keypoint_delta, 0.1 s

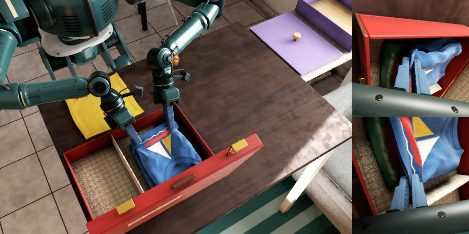R -121 857 539, 44 82 -36, 42 -54 -73, 7. L -18 856 600, 14 83 -54, 42 -55 -72, 6. Base. Camera 924, 0 81 59, 100 0 0

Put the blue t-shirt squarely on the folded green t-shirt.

R499505502496503508497505507 L498504501495509511498503505 B500500500
